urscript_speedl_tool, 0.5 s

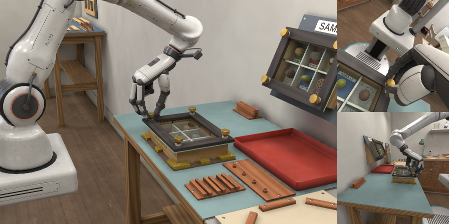R -51 463 1307, 0 100 -1, -93 -1 -37, 15, tips 21 49 176, 34 86 178, 8 85 178, -14 59 80, -31 59 72. Base. Camera 555, 0 33 94, 100 -1 0

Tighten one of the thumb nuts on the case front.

speedl(in_tool([0.001, 0.001, 0.000, 0.01, 0.00, 0.55]), a=5)
rq_move(254)
set_thumb([0.000, -0.003, 0.001])
set_index([0.000, 0.003, 0.001])
set_middle([0.001, 0.004, 0.002])
set_ring([0.000, 0.000, 0.000])
set_little([0.000, 0.000, 0.000])
set_base([0.000, 0.000, 0.000])
